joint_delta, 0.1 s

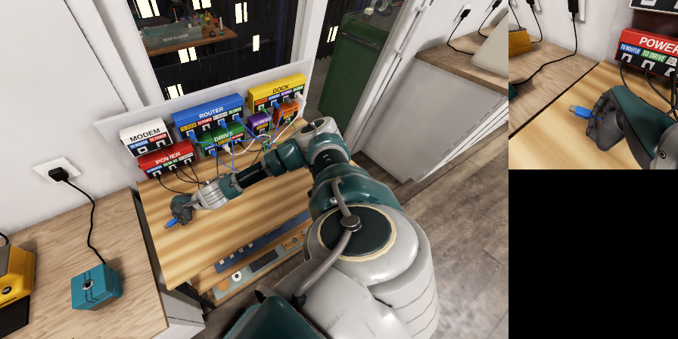R joints 54 52 -96 99 13 -23 104, 510 -94 -5, 0 51 -86, 100 0 0, 0, tips 18 37 105, 19 52 107, 7 44 64, -9 41 57, -21 41 52. Torso joints 757. Base. Head -46 52. Camera 105 -58 672, 43 -44 -79, -72 -70 0

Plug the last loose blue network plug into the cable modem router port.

R521511497537524456495500t501513492i502488492m500501499r499501499l500500500 B500500500
